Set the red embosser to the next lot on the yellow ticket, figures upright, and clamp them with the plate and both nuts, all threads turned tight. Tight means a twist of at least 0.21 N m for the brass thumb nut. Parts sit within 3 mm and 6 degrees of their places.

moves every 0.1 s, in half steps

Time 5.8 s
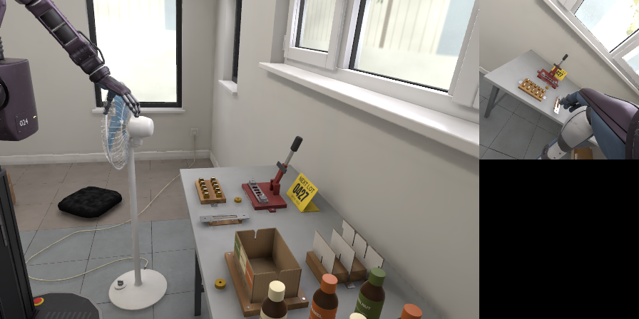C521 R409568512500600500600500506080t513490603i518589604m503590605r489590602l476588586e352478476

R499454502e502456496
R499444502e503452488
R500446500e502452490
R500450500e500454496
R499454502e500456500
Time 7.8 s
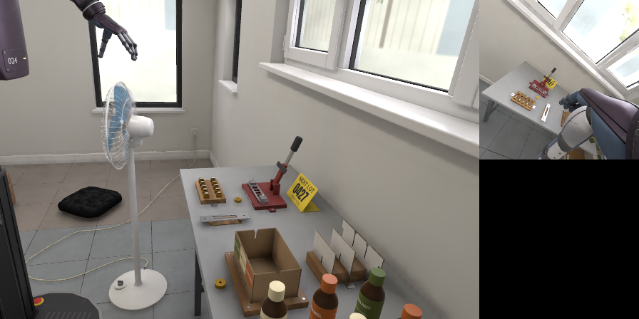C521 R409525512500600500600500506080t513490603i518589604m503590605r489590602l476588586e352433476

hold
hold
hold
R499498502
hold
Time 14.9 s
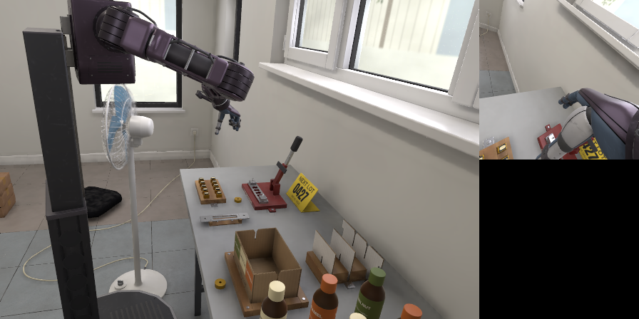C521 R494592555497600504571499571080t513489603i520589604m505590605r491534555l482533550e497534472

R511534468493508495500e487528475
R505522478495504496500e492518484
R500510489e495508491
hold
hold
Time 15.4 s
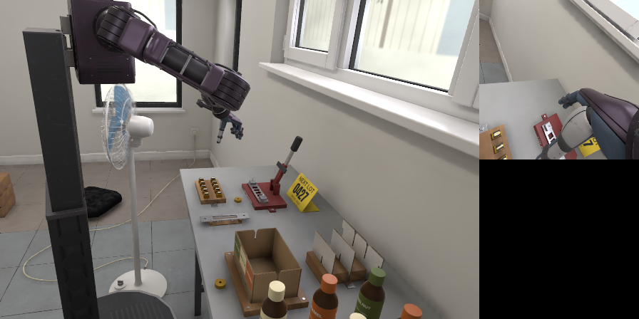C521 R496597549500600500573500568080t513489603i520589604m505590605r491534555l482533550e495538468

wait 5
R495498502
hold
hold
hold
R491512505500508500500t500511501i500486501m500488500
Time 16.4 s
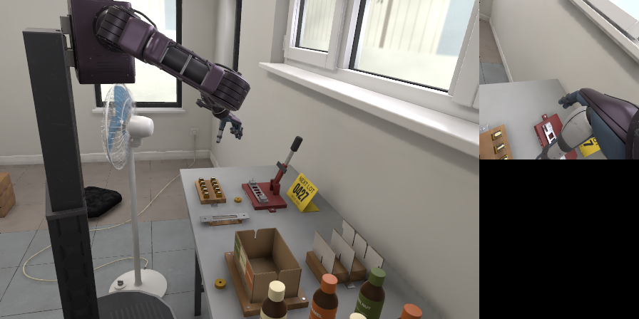C521 R495597549500600500574500568080t513490603i520588604m505589605r491534555l482533550e495538469

R485530509500516500500t500512501i500485501
R473556517500526500500t500513501i500487500m500488500
R464576524498536499500t500512500i500490500m500488500
R458588528498542499500t500512500i500488500m500488500e452572562
R455590529500544500500t500512500i500489500m500488500e449566565
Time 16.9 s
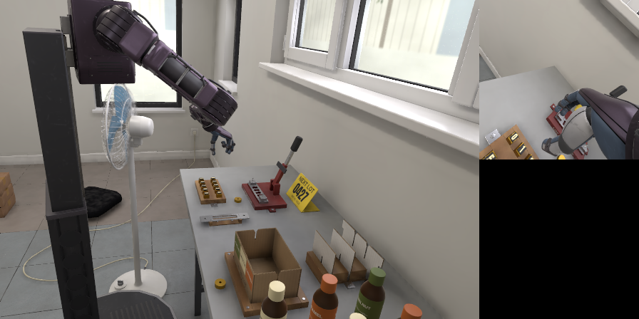C521 R488615554500600500590501544044t513510605i520566606m505568605r491534555l482533550e487551479

R460578524500538500500t500504500i500499500m500498500e463536569
R468562519500530500500t501516497i499494499m500493498r500500498l501500498e481506570
R481542514501520498500t500503500i500498500m500496500r501500500l501500500e494492556
R488526508501512498500t500502500m500498500e495496537
R492512503500506500500t501511498i500492499m500493499r500500499l500500499
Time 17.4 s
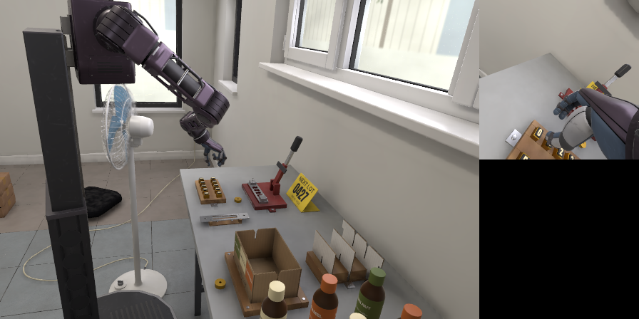C521 R482628558500600500597500524030t513519604i520561605m505562605r492534555l483533550e481555494

Rt500498500i501500500m500499500r499500501l500499500
Ri500502500l500499500
Rm500503501r500500501l500500501
hold
hold
R500510500
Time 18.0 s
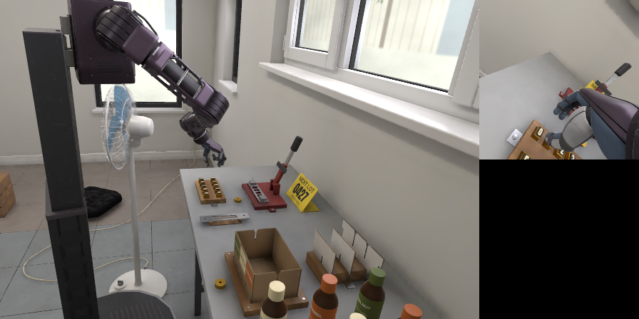C521 R482628558500600500597500524031t513517604i520561605m505561605r492534556l482533550e481556494

R500524500
R498544499
R498554499
R498554499
R498544499e479514513
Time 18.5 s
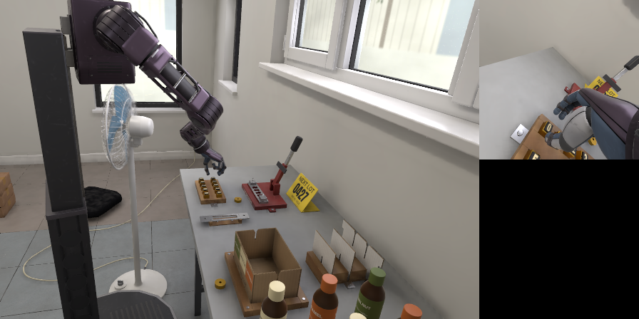C521 R482638558500600500597500524031t513517604i520561605m505561605r492534556l482533550e476560496

R498532499
R499520502
R497510501
R498504499
hold
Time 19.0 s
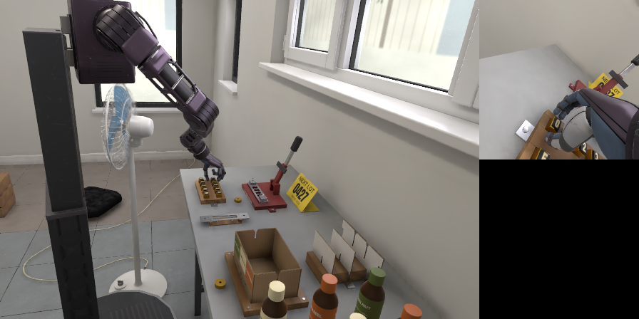C521 R482643558500600500597500524031t513517604i520561605m505561605r492534556l482533550e474562497

hold
hold
Rt500505500i500495500m500495500
hold
R497500501i500495500m500495500
Rt500504500i500495500m500495500
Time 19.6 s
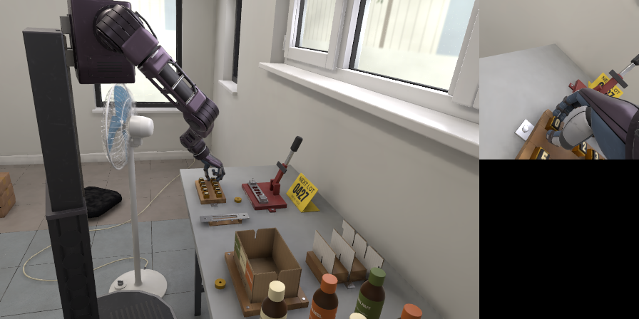C521 R482644558500600500597500524022t513522604i520556605m505556605r492534556l482533550e474562497

Rt500503500i500495500m500495500
R497500501498500499500t500503500i500495500m500495500
Rt500501500i500499500m500499500
Rt500505499i500498499m500498499r500500499l500500499
Rt501510497i499496498m500496497r500500497l500500498
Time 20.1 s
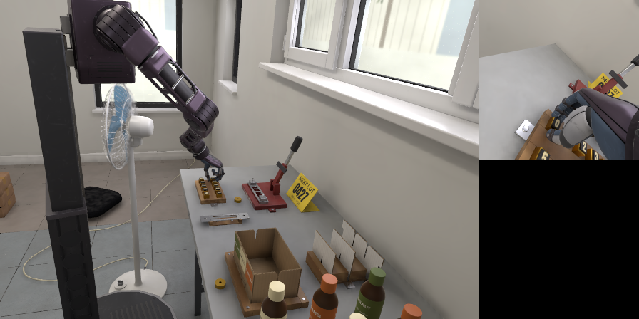C521 R482644558500600499597500524018t513523605i520553606m505553606r492534555l482533550e474562497

R497498501t501512497i499495498m500494497l501500498
R497484501l501500498
R500468500i499494498m499494498r500500498l501501498
R503452499r500500498
R507444499r500500498l500500498
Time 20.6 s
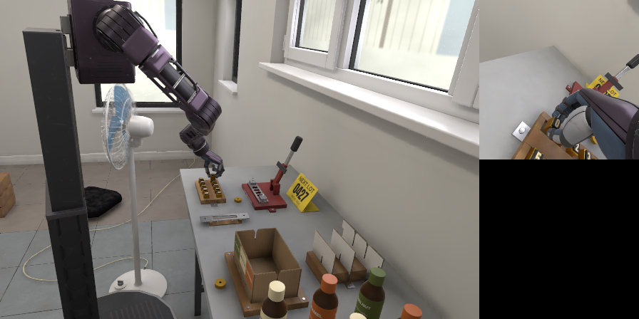C521 R482638557500600499597500524016t513524604i519553605m505553605r492534552l483534547e476560496

R525456493502500501500e534474482
R545474486503500503500i500494499r500500498l500500498e533472477
R575490477504500506500e534472466
R597496469505502509500e534470460
R610500466507500509500r500501498l500501498e532470459
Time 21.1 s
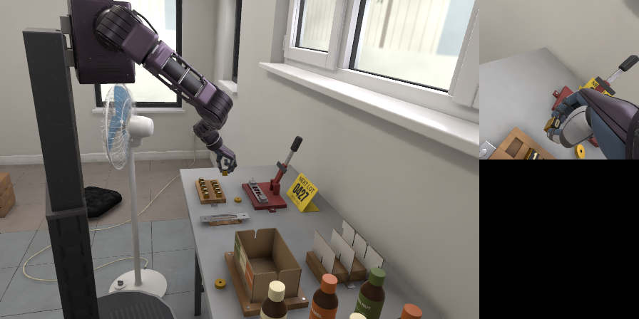C521 R496632553496600502597503524016t513524604i520552605m505553605r492534549l482534545e485553488

R612498465507500509500e527472466
R604498468506500507500e521476476
R590500472505500504500e514482486
R567508480505500504500t500512497r499501499l500501500
R547516487
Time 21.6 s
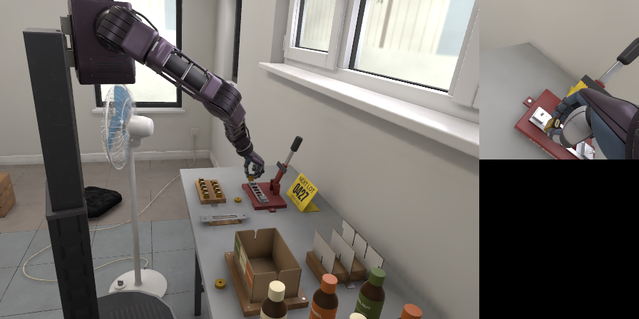C521 R521633546489599507597509524016t513524604i520552605m505553605r492535547l482535543e490548483

R525522493
R508522497500500500500
R498514499
hold
R497500501
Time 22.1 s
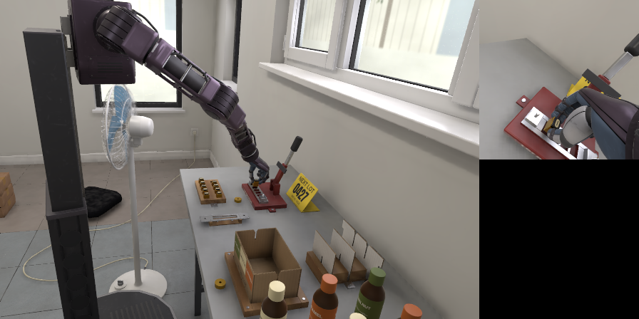C521 R525637544488599508597509524016t512524604i520552605m505553605r491535547l482535543e488550485

hold
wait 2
R496500500
R496502500
R496506500t502512496r500501500
R498508499
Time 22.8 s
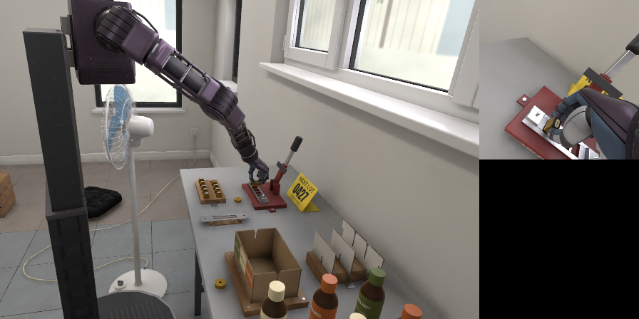C521 R525638544489599508597509524015t513524604i520552605m505553605r491536547l482535543e487550486

R501506498
R503502499
R500502500498500495500
R495502502493500491500
R492506503489500485500
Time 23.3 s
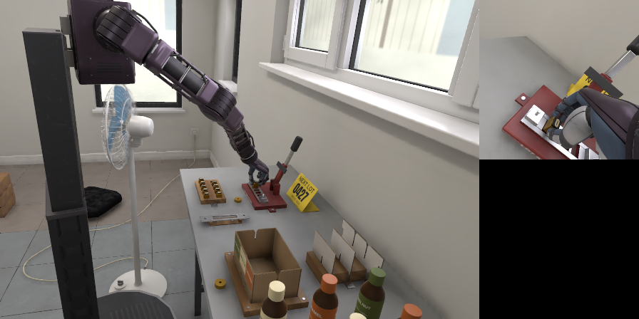C521 R525639544493600505597506524015t513524604i520552605m505552605r491536547l482535543e486551487

R491508505489500485500
R494510504492502488500
R497506503494500493500
R497504501
hold
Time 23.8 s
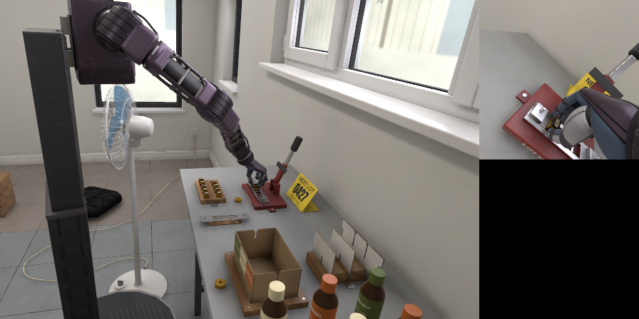C521 R524641545500600500597500524015t513524604i520552605m505552605r491536547l482535543e484554490

R497500501
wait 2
Rt500506499i499497499m500498499
Rt500499500i500499500m500499500
Rt500498500i500502500m500502500
R497496501t500496500i500504500m500504500
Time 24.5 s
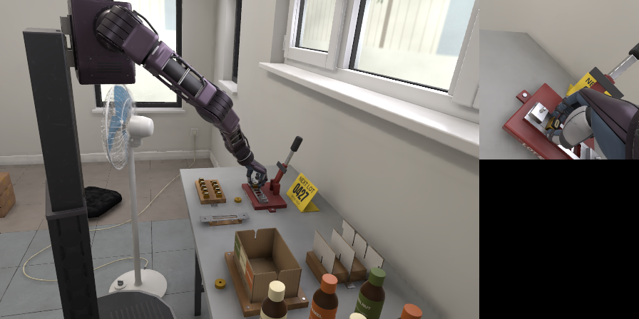C521 R524641545500600500597500524018t513522604i520553606m505553605r491536547l482535543e484554490

R497484501t500494500i500509500m500509500r500500501l500500501
R496472500t500495500m500507500r500500503l500498504
R487464495t500498500i500504500r500498505l500499503e522476474
R474464489r500499503l501498504e523476466
R452476475r500498503l501499503e514486456
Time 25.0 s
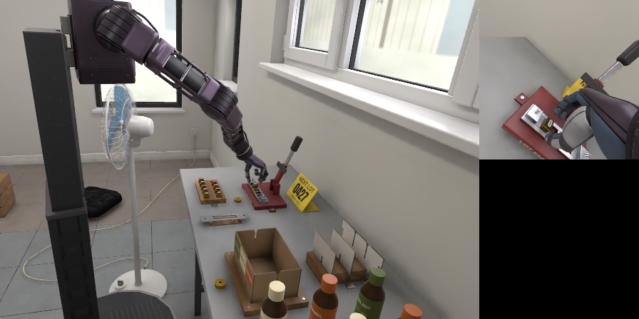C521 R522635543500600500597500524031t513517604i520561606m505561605r491535551l482534547e488550485

R430490466r500499504e505500448
R410498456m501500500r500499503e497508445
R403500453l500500502e493512445
R403500451r500500501l500500501e489512450
R412500457e486514460
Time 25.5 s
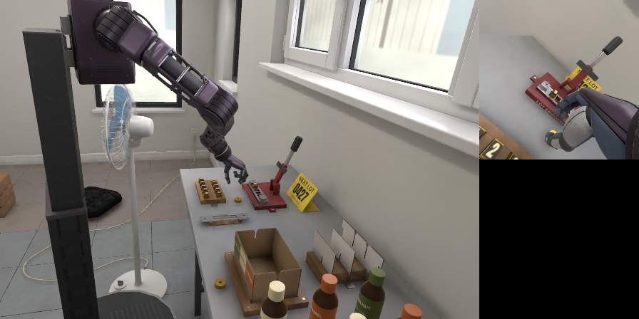C521 R501634532500600500597500524031t513518604i520561606m506561605r491533555l482533550e487551472

R430508466e484516472
R449520477e483518484
R469534487e484520498
R485542494
R496538498
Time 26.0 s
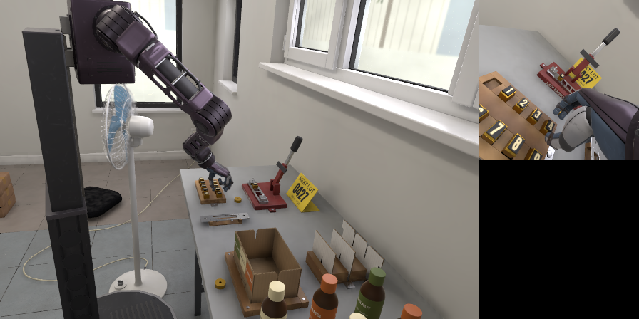C521 R489640526500600500597500524031t513518604i520561606m506561605r492533555l482533550e483556468

R499526502
R499514502
R497506501
hold
hold
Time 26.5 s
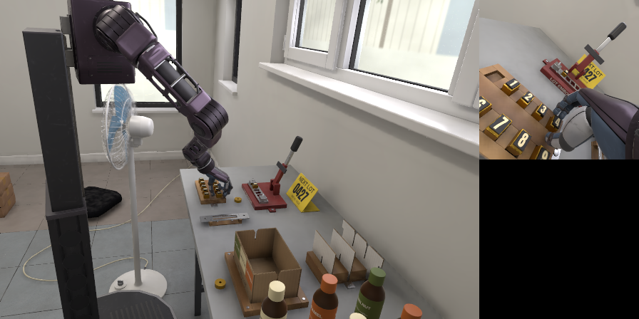C521 R489644526500600500597500524031t513518604i520561606m506561605r492533555l482533550e481558469

hold
Rt500504500i500494500m500495500
hold
R499500502t499504500i500494500m500495500
Rt499504500i500494500m500495500
Rt500504500i500494500m500495500
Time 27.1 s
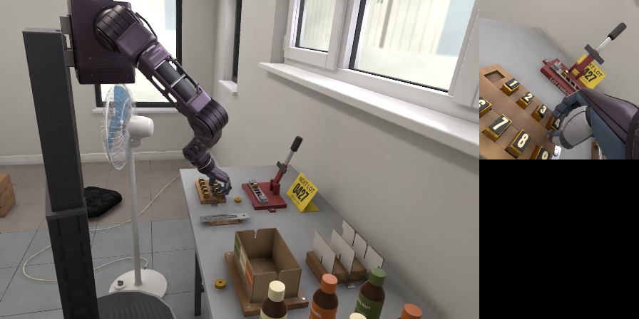C521 R490644526500600500597500524019t512523604i520554606m506555606r492533555l482533550e481558469

R499498502t500504500i500497500m500495500
Rt500501500i499497499m500499499
Rt501505498i499495498m499497498r500500499
Rt501510497i499493498m499496498r500500498l501500498
R497498501t501512496i499493498m499495498r500500497
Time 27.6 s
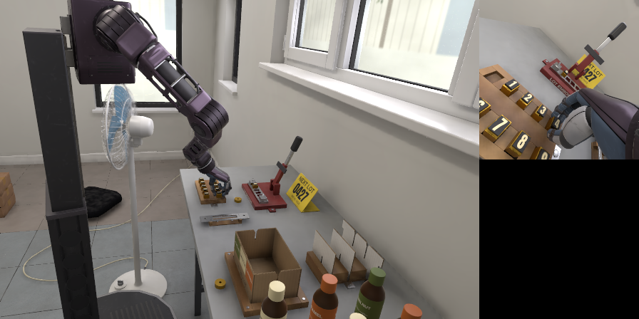C521 R490644526500600500597500524016t513524604i520552606m505553605r492533554l482533549e481558469

R497486501
R497470501i498492497m500495498r500500498l501500498
R499454502t501511497r500500498
R505446504502500501500r500500498l500500498e522472488
R520456508e522470494
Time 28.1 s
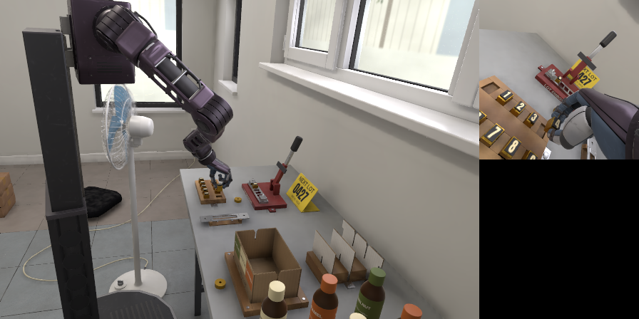C521 R490634527500600500597500524016t512524604i520551605m505553605r492533551l482533546e484554467

R539472516503500503500i499493498r500500498l500500498e520474500
R564488524504500506500e518476508
R585496529505500509500e519476517
R596498534507500509500r500501498l500501499e520476526
R600498535507500509500e517480533
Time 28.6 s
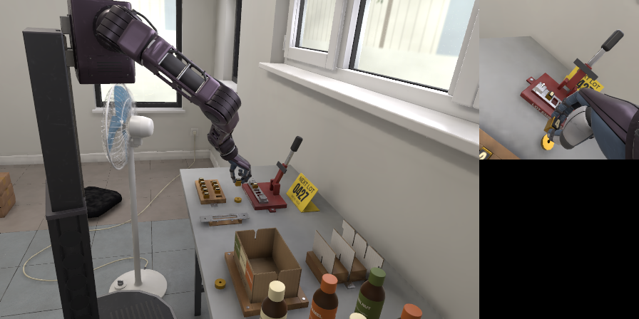C521 R510632534493600505597505524016t512524604i520552606m505553605r492534549l482533544e489548470

R593498532506500507500e512484538
R577500528504500506500e507490540
R554512521505500504500e500500537
R534522512r500501499l500501499
R516524504502502501500
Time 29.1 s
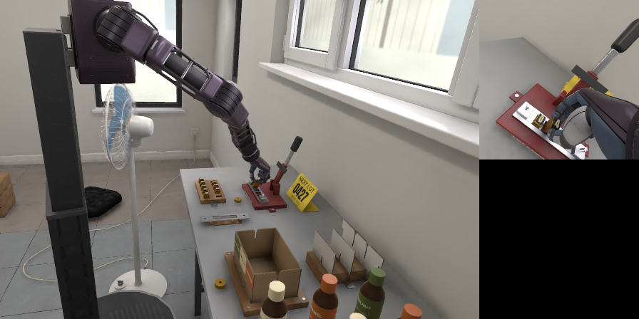C521 R526636539488599508597509524016t512524604i520552606m505553605r492535548l482534543e490547480

R504520502
R497512501
R497506501t501512497r499501500
hold
hold
hold
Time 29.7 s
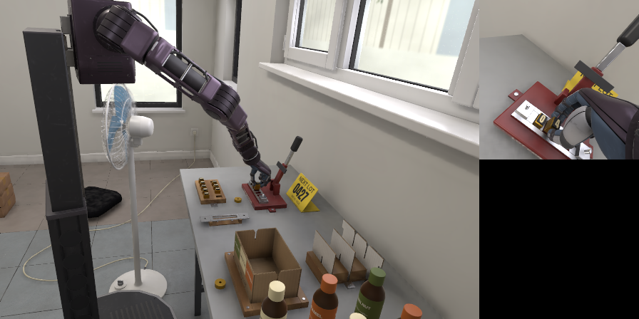C521 R526638539488599508597509524016t512524604i520552606m505553605r491536547l482535543e489549482

R497498501498504499500
R498498499498508499500
R497502501
R497506501500504500500
R500506500
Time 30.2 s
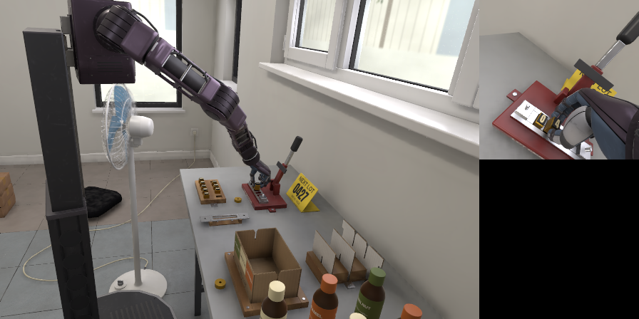C521 R526639539489599508598510520016t512524604i520552606m505553605r491536547l482535543e488550483

R503502497
R501502498495500496500
R497502501491500490500
R494506504489500485500
R491508505489500485500
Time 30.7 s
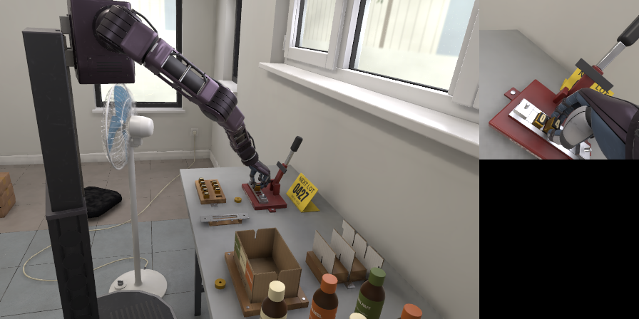C521 R526639539493600505598506519015t512524604i520551605m505552605r491536547l482535543e487551485

R494510504492500488500
R497508503
R497504501499500497500
R497502501
hold
